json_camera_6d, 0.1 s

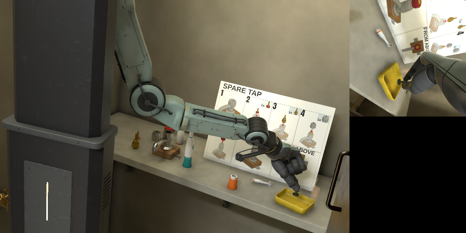R 396 222 1460, 47 88 1, 49 -27 83, 0, tips 19 41 149, 23 61 150, 8 54 76, -13 52 67. Camera 758, 11 -93 -36
{"arm": {"position": [0.396, 0.222, 1.460], "rotation": [-0.739, 0.384, 0.554, 0.485, -0.267, 0.832], "gripper": 0.000, "thumb": [0.019, 0.041, 0.149], "index": [0.023, 0.061, 0.150], "middle": [0.008, 0.054, 0.076], "ring": [-0.013, 0.052, 0.067]}}

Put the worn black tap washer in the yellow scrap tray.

{"arm": {"position": [0.396, 0.234, 1.473], "rotation": [-0.738, 0.385, 0.554, 0.485, -0.268, 0.832], "gripper": 0.000, "thumb": [0.022, 0.051, 0.146], "index": [0.023, 0.058, 0.148], "middle": [0.008, 0.054, 0.077], "ring": [-0.013, 0.052, 0.067]}}
